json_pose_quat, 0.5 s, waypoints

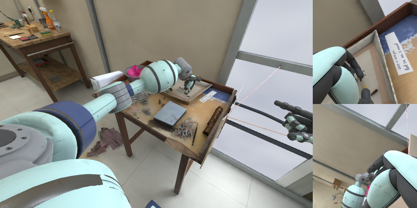R 482 -60 266, -26 95 17, 96 27 -5, 72, tips 15 -12 123, 15 105 124, 6 44 75, -10 40 66. L 738 288 36, 0 -1 -100, -100 -6 0, 12, tips 17 -29 106, 17 -69 107, 6 -43 70, -10 -41 62. Camera 115 50 520, 59 45 -67, 60 -80 -1
{"right": {"position": [0.482, -0.060, 0.266], "rotation": [0.618, -0.405, -0.502, -0.450], "gripper": 0.072, "thumb": [0.015, -0.012, 0.123], "index": [0.015, 0.105, 0.124], "middle": [0.006, 0.044, 0.075], "ring": [-0.010, 0.040, 0.066]}, "left": {"position": [0.738, 0.288, 0.036], "rotation": [0.003, 0.728, -0.686, 0.000], "gripper": 0.012, "thumb": [0.017, -0.029, 0.106], "index": [0.017, -0.069, 0.107], "middle": [0.006, -0.043, 0.070], "ring": [-0.010, -0.041, 0.062]}}

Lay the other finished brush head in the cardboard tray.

{"right": {"index": [0.016, 0.106, 0.124], "middle": [0.006, 0.043, 0.075], "ring": [-0.010, 0.040, 0.067]}, "left": {"position": [0.660, 0.342, 0.066], "rotation": [0.064, 0.815, -0.559, 0.136], "gripper": 0.010, "thumb": [0.017, -0.031, 0.105], "index": [0.017, -0.066, 0.107], "middle": [0.006, -0.043, 0.072], "ring": [-0.010, -0.041, 0.064]}}
